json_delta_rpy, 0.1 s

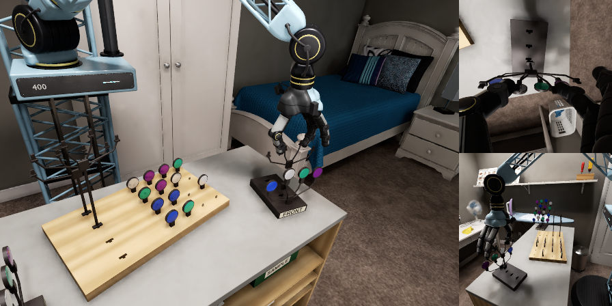R 679 537 220, 1 12 -99, 11 99 12, 62, tips 0 -44 176, 30 95 176, 0 41 178, -30 94 176. Base. Camera 1136 -11 573, -70 50 -51, 53 84 9

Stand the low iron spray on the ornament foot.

{"arm": {"position": {"x": -0.1, "y": 0.2, "z": -3.5}, "grip": 0.31}}
